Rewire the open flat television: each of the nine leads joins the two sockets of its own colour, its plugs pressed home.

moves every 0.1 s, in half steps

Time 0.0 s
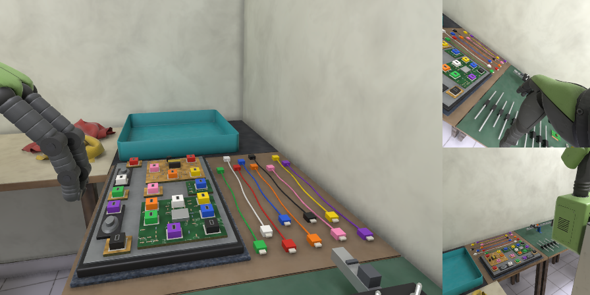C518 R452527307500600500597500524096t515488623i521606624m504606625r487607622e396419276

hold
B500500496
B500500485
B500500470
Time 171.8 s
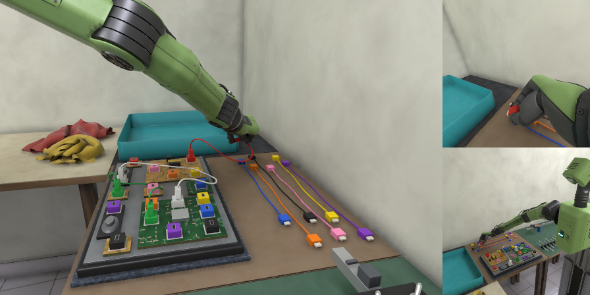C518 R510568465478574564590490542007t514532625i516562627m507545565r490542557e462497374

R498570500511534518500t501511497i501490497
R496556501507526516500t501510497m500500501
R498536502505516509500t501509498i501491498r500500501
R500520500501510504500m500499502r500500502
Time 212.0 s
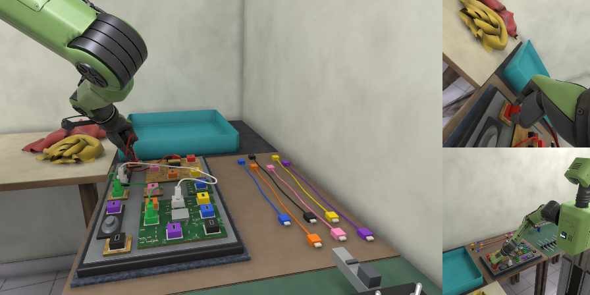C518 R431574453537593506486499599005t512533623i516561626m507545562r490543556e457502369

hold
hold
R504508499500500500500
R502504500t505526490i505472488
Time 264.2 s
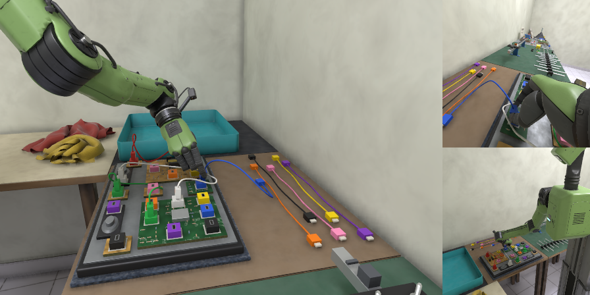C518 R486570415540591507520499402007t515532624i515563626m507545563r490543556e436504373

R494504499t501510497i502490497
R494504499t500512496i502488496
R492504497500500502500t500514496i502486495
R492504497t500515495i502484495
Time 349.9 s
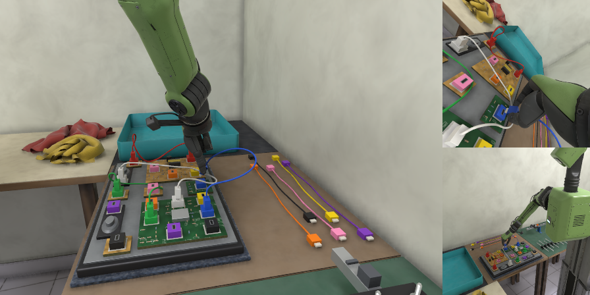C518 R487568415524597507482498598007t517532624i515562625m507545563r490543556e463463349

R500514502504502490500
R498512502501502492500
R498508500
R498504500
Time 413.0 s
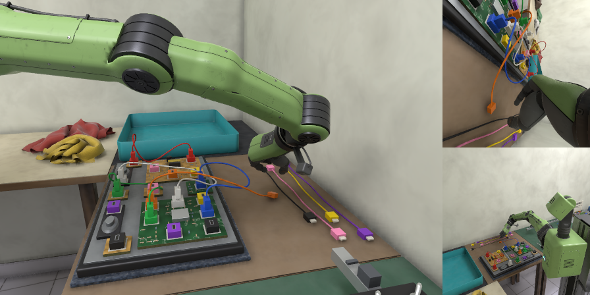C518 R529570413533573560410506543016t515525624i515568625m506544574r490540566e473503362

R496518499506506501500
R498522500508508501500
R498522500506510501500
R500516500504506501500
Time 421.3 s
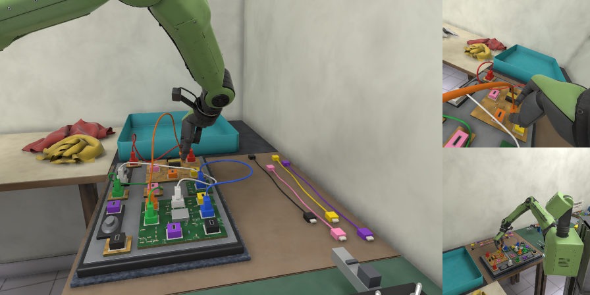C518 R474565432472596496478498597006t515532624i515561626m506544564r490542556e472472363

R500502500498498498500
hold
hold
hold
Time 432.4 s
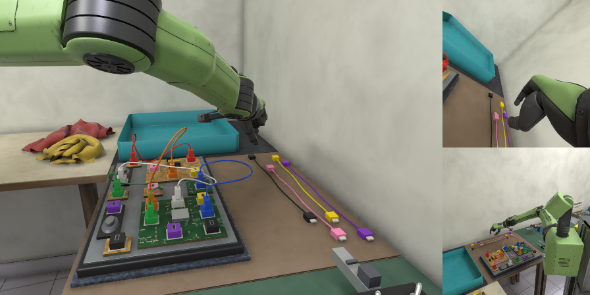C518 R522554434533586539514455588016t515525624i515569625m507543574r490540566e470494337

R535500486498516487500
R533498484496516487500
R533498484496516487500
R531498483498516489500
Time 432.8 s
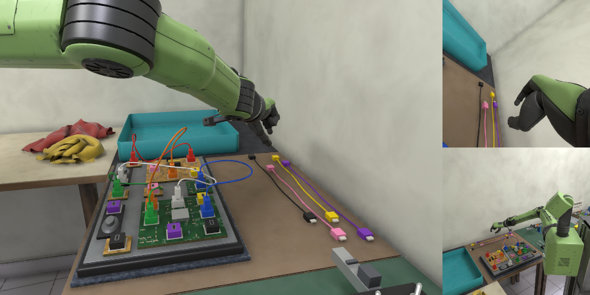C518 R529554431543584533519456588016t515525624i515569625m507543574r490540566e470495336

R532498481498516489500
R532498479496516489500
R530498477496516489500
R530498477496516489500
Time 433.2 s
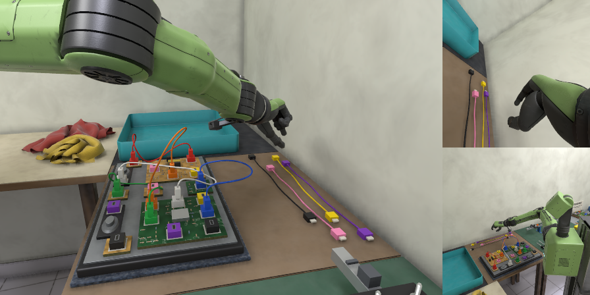C518 R536553426553581525526456586016t515525624i515569625m507543574r490540566e470497335

R531496475496516489500
R536496470494520487500
R539494462492524486500
R540494458492524486500
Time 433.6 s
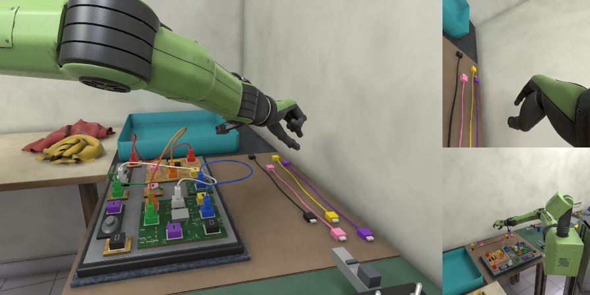C518 R545552418564576512536457583016t515525624i515569625m507543574r490540566e470498335

R539494454492526486500
R546492435489536484500
R554486412483546479500
R552484400481550478500
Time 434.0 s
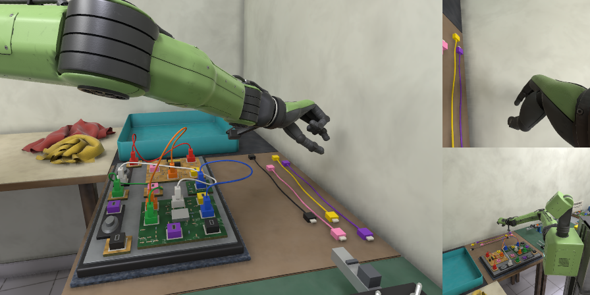C518 R556550403573567488551458575016t515525624i515569625m507543574r490540566e469501334

R543486394481552482500
R532486388480554486500
R518486385479556490500
R506486385479558494500
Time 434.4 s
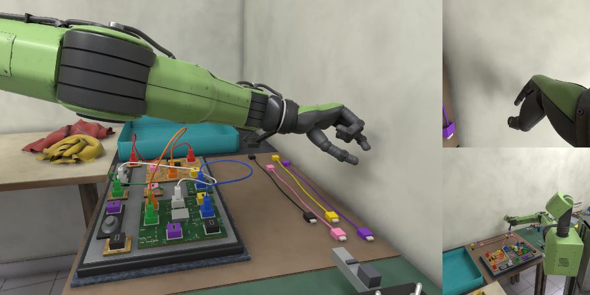C518 R563547378567555450573462556016t515525624i515569625m507543574r490540566e468508333

R494488383480560499500
R480492383481562505500
R467494387480562509500
R454498394483564513500
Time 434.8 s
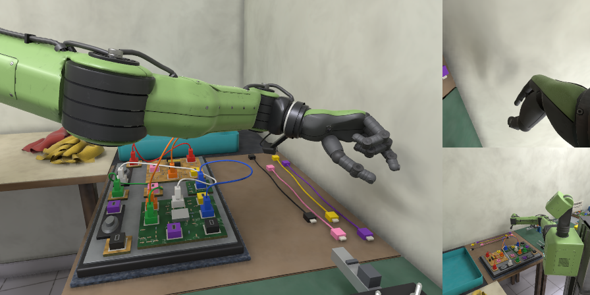C518 R559545352536547419593470523016t515525624i515569625m507543574r490540566e467514334

R442502403487562518500
R444506425491552519500
R454504451495540517500
R472502475498522510500
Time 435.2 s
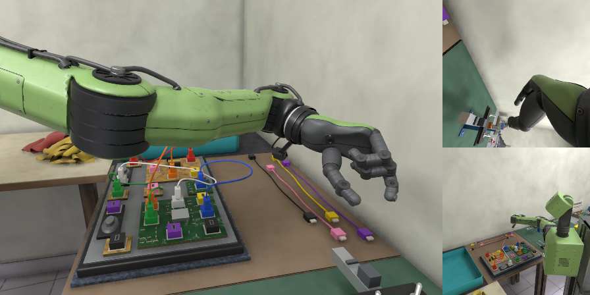C518 R548546337499543410598482491016t515525624i515569625m507543574r490540566e467519337

R489500492
hold
R498498500500500500500
B500500501
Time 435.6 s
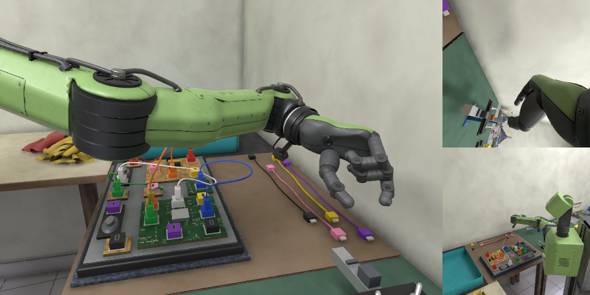C518 R545546335492543410598484484016t515525624i515569625m507543574r490540566e467519337

B500500510
B500500526
B500500545
R499498506 B500500558
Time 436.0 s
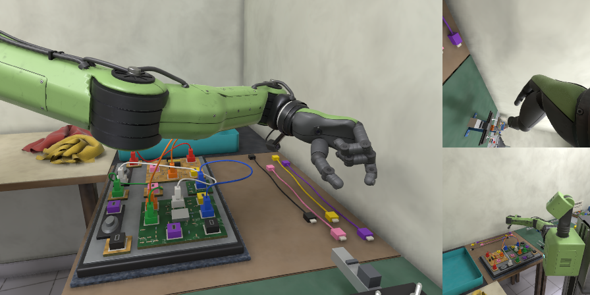C518 R547546353501543410599484494016t515525624i515569625m507543574r490540566e469519346

B500500563
B500500562
B500500554
B500500540
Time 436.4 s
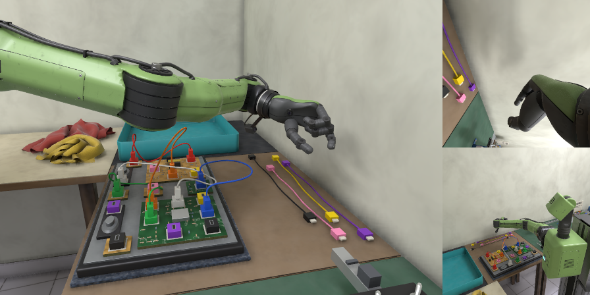C518 R546546390517543411598484511016t515525624i515569625m507543574r490540566e471519369

B500500522
R501500496
hold
hold
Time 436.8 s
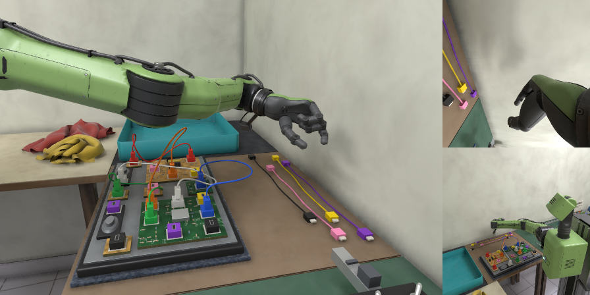C518 R546546394519543411598484513016t515525624i515569625m507543574r490540566e470519374

R500500500
hold
hold
R502522498501498504500
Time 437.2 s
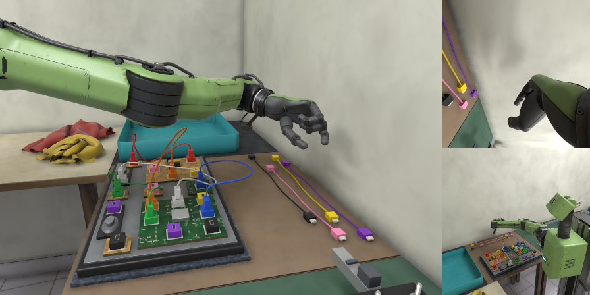C518 R546547394519543412598485513016t515525624i515569625m507543574r490540566e470519374

R504550499505498509500
R505578497506496511500
R503592496506494513500
R499588496506494513500
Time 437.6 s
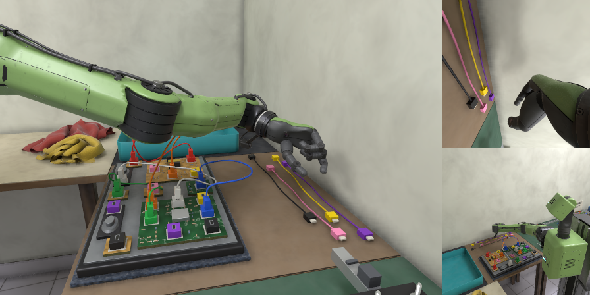C518 R546564393517548414598493516016t515525624i515569625m507543574r490540566e468526374

R498574500506496511500
R498556502505496509500
R496540501503496507500
R498522500
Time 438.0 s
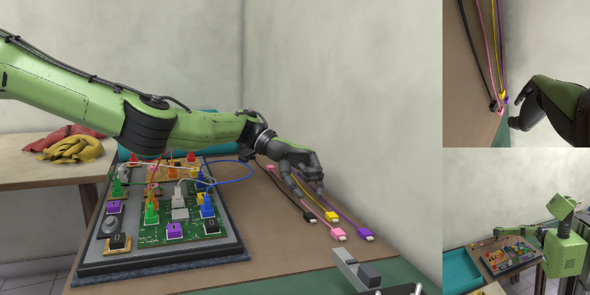C518 R546574393517551416598498518016t515525624i515569625m507543574r490540566e466531375

R498512500502500500500
hold
R500502502
hold
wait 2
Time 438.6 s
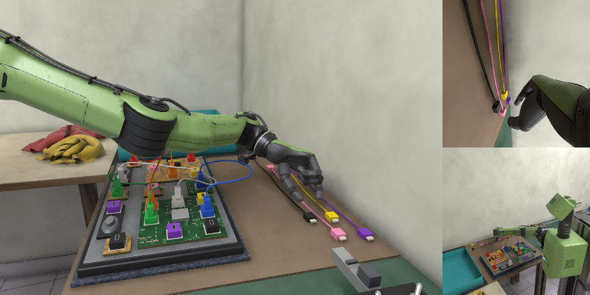C518 R546576393516552416598498518016t515525624i515569625m507543574r490540566e466532376

R498508502500496500500t500501500i500498500
R498518502500492500500t501507499i501492499m500500499r500500499
R498526502500490502500t500502500i500497500m499500500r500500501
R497530504502490502500t501509498i501492498m500500499r500500499
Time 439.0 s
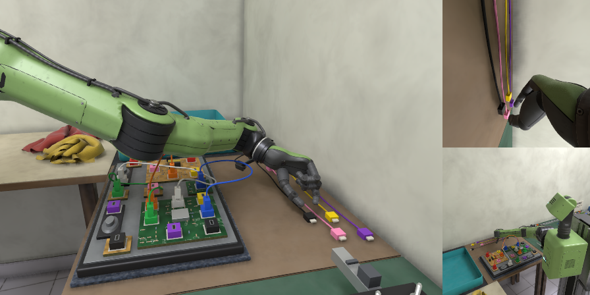C518 R545580393521552417597499524010t515529624i516564625m506543573r490540566e465533374

R497528504t500498501i500503501m500500501r500500501
R496524501504496501500
R496520499502496500500i499505501
R497518495
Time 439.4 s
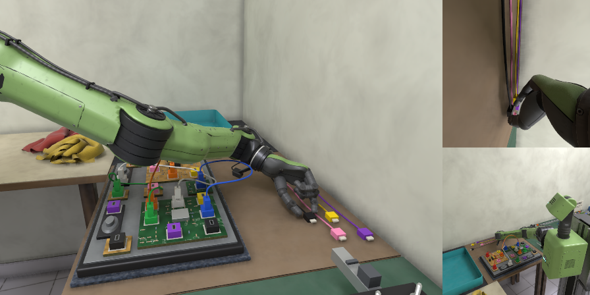C518 R545586394523554419596499527012t515528625i515566626m506543574r490540566e464535373

R499514494
R499510496
R498506498
R498504500500500500500
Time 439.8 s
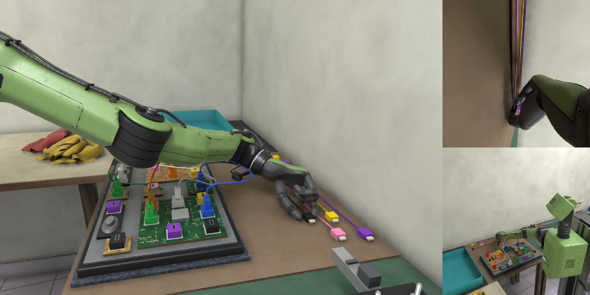C518 R544587393523554419596500527012t514528624i515567625m506543574r490540566e463536372

hold
Rt501505500i500495500
hold
Rt501506500i501494500
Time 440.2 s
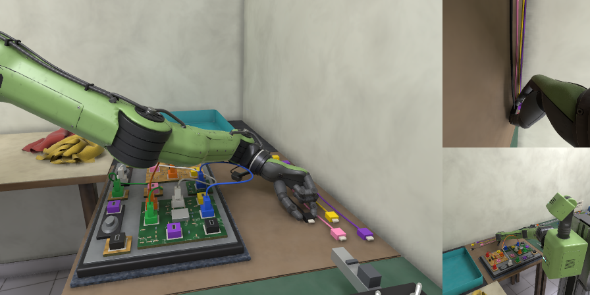C518 R544587393523554419596500528008t514531625i515565626m506543574r490540566e463536372

Rt501506500i501492500
Rt501504499i501494498
Rt502510497i502487496m500500498r500500498
Rt502517494i503481493m500500497r500500497
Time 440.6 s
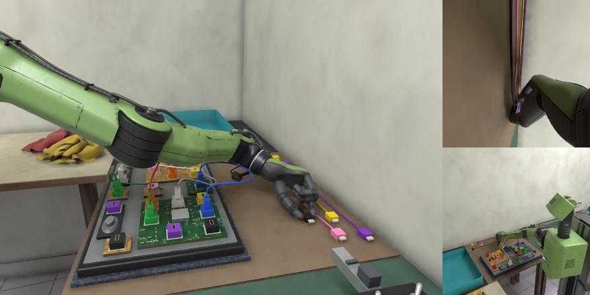C518 R544587393524554419596499528006t514532625i515563626m507543574r490540566e463536372

Rt503519493i504480493m500500497
Ri504479493m500500497r500500497
Rm500500497r500500497
Rt502517494m500500497
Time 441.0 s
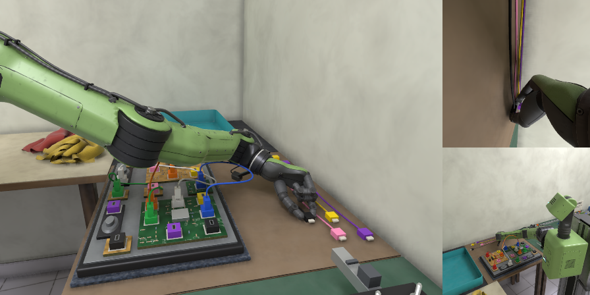C518 R544587393524554419596499528004t515534624i516563626m507544569r490540561e464536372

Rm500500497r500500497
R500500500
R500488500m500500497r500501497e500486502
R500474500e499472504
R498460500t502513496i501485495m500500497r500501498e500462502
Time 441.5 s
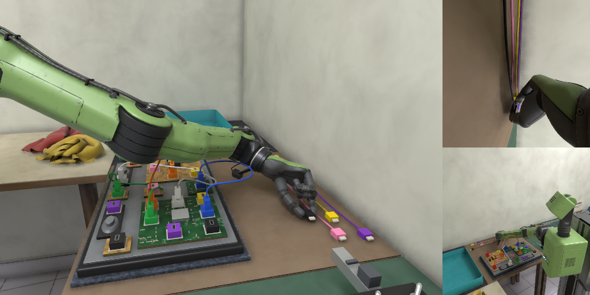C518 R545584393523554419596500527005t514533624i517562626m507544566r490541558e464533372

R498452500t502508498i500490497r500501498e500456502
R500446500m500501498e502452502
R500448500r500501499e502454502
R498450500e500454500
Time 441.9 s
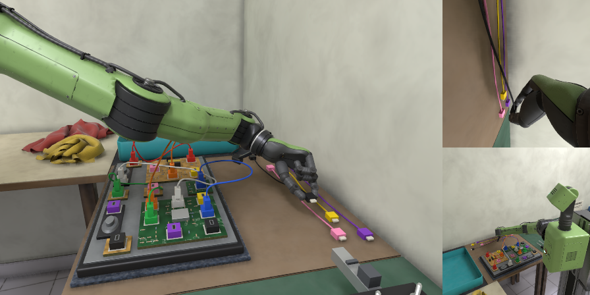C518 R545574393523553419596499527006t515532624i516562626m507544563r490542556e464523372

R498454500e500456500
R498452498e500456500
R498454498e500456502
R500454498e500456502
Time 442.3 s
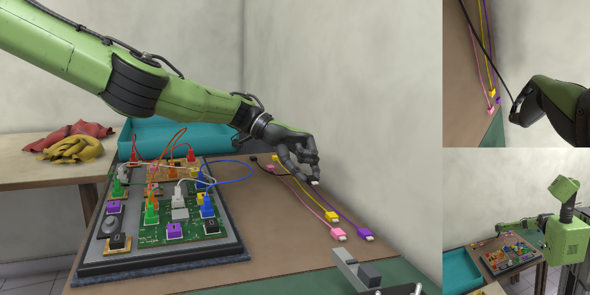C518 R545563393523553419596499527006t515532625i516562626m507545563r490543556e464513372

R498454500e500456502
R498450500e500456500
R498454500e500456500
R498454498e500456502
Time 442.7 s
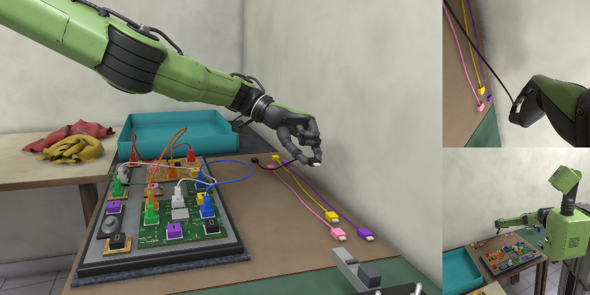C518 R545553393523553419596499527006t515532625i516562626m507545563r490543556e464503372

R498454498e500456502
R500454500e500456502
R500456500e500458502
R498462500e498460502
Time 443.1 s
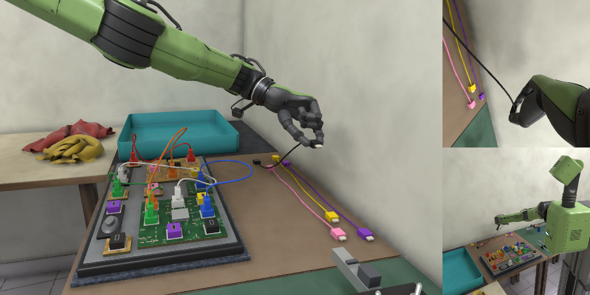C518 R545544393523554419596500527006t515532625i516562626m507545563r490543556e464493373

R498474500e498468500
R498486500e498484500
R500496500
hold
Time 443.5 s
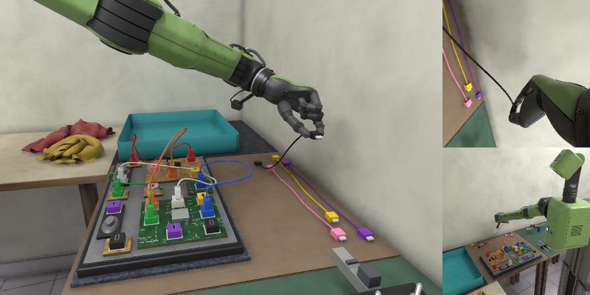C518 R544540393523554419596500527006t515532625i516562626m507545563r490543556e463489372

hold
hold
hold
R478504510505502495500
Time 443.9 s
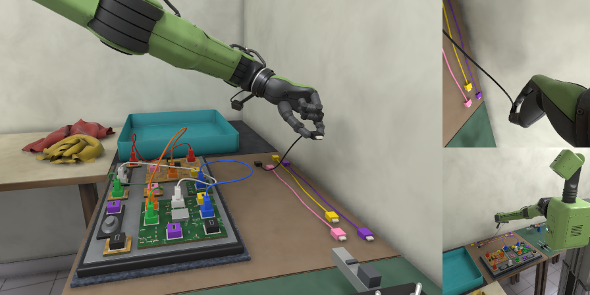C518 R544540393523554419596500527006t515532625i516562626m507545563r490543556e463489372

R453508522514504490500
R431514533525508482500
R418514536537510476500t501511497
R417514534543512475500
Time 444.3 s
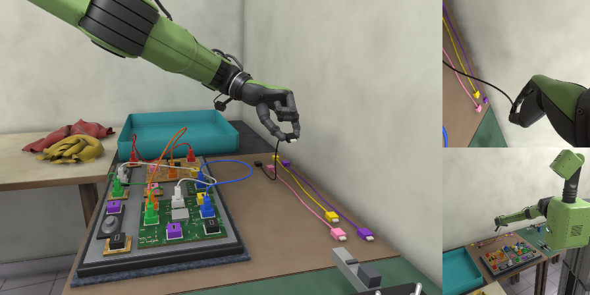C518 R531543399527564428596483521006t515532624i516562626m507545563r490543556e462490366

R421512531549514476500t501513496i501488496
R428514528552518479500t502514495i502486495
R432512527552520481500t502516495i502484495
R435512525553522485500t503518494i503482494
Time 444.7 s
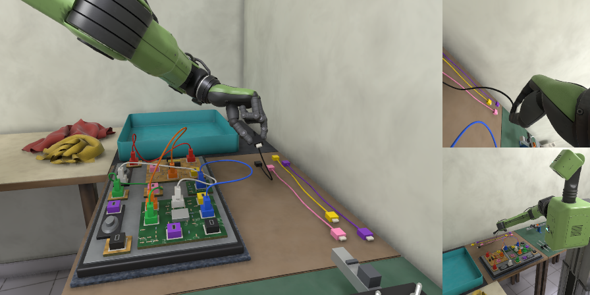C518 R516547406533582453593463499006t515533624i516562626m507545563r490543556e461490361

R435512525553524487500t502516495i502484495
R434514527552524491500t502514496i502486496
R432514529552524493500t501509497i501491497
R439512526543520497500
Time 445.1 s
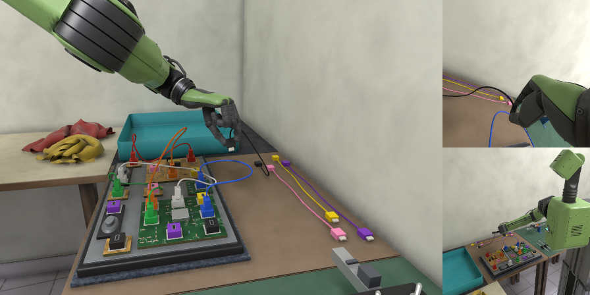C518 R501550413534592481587462468006t515532624i515562626m507545563r490543556e457495359

R450510520533516500500t501509498
R471506513518510501500
hold
R498502502t501510497
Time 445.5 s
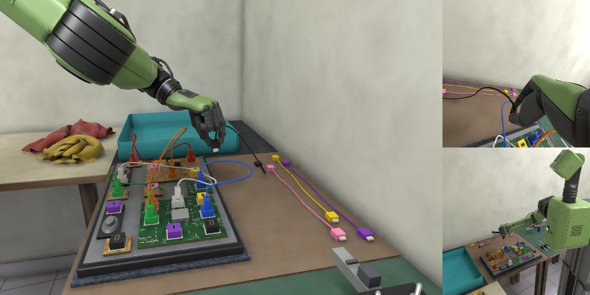C518 R494551416533594493584467456007t515532625i515562626m507545563r490543556e455498358

hold
R500500500
hold
B500500498
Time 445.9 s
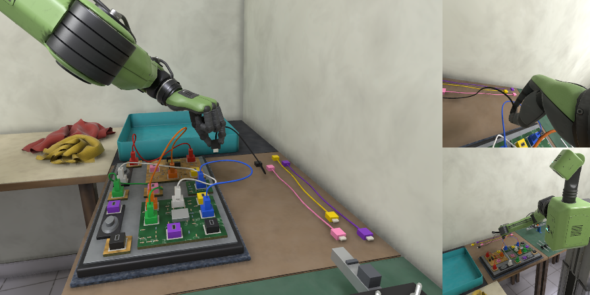C518 R494552416533594493584468456006t515532624i515562626m507545563r490543556e455499358

B500500487
B500500470
R500500498 B500500453
R501500496 B500500442
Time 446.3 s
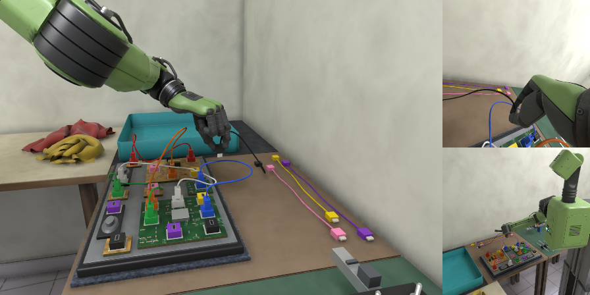C518 R498552405532594490580467450006t515532624i515562626m507545563r490543556e454499350

B500500435
R498500498 B500500432
B500500435
B500500443
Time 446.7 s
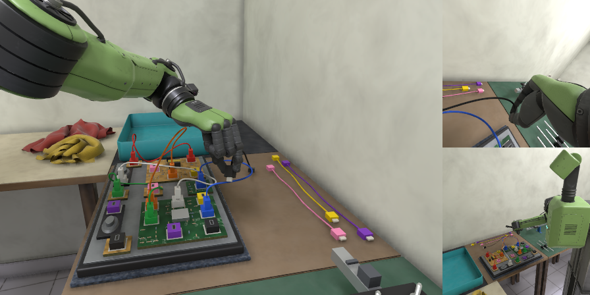C518 R502552373530594484569467435006t515532624i515562626m507545563r490543556e448498328

B500500456
R500498502 B500500472
B500500488
R501498504
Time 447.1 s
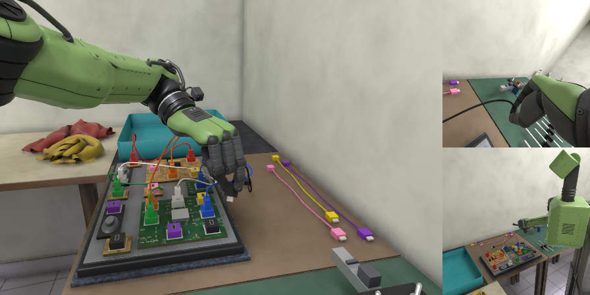C518 R502552358528594482562467429006t515532624i515562626m507545563r490543556e444498318

hold
hold
hold
hold
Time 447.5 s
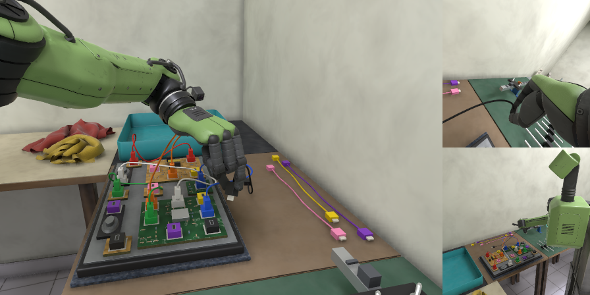C518 R502552359528594482562468429006t515532624i515562626m507545563r490543556e444499319

R480510509511508498500
R460520517521516496500
R447528523532528491500
R443532524537536488500
